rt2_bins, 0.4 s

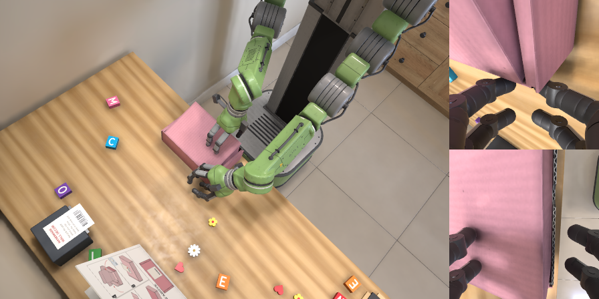R 566 49 98, 15 0 -99, -99 1 -15, 87, tips 18 -53 146, 18 50 146, -18 50 146, -18 -53 146. L 724 93 58, 29 -57 -77, 14 82 -56, 15, tips 18 16 147, 18 -16 146, -18 -16 147, -18 16 146. Base. Camera 1057 356 1140, -39 -24 -89, -70 70 13

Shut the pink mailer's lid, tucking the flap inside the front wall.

0 124 128 113 127 129 128 87 128 129 128 128 128 128 128 128 128 128 130 128 128 128 128 128 128 128 224 128 128 128 128 128 128 128 128 128 128 128 128 128 128 128
